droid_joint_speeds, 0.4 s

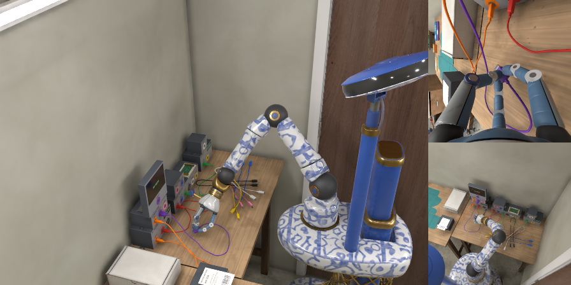R joints 40 44 46 119 67 15 50, 559 138 892, 40 63 -66, -36 -56 -75, 7, tips 0 -2 144, 14 5 145, -16 6 145. Torso joints 508. Base. Camera 140 1453 2189, 20 -82 -54, -98 -21 -4

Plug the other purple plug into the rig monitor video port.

[-0.32, -0.62, -0.24, 0.18, 0.00, -0.04, 0.72, 1.00, 0.000, 0.000, 0.000, 0.000, 0.000, 0.000, 0.003, 0.001, 0.000, 0.000, 0.000, 0.000, 0.000]
